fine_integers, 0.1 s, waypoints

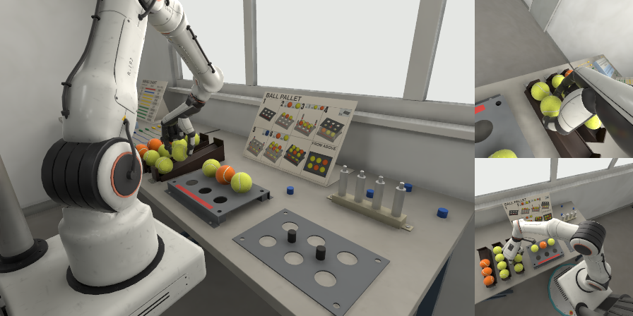R 481 361 96, 1 0 -100, -37 93 0, 34, tips 21 28 176, 21 106 178, 9 61 94, -14 57 85, -30 58 76. Base. Camera -85 -450 436, 69 63 -37, 66 -75 -4
48135,36128,9604,-5935,30801,-25,3440,2126,2796,17630,2126,10588,17786,910,6145,9415,-1378,5750,8451,-3014,5771,7621,0,0,0

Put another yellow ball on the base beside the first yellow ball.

44452,22184,10604,-5960,30859,-53,1890,2211,3825,17529,2219,9550,17685,912,6377,8951,-1471,6003,7995,-3030,5888,7218,21,-100,4
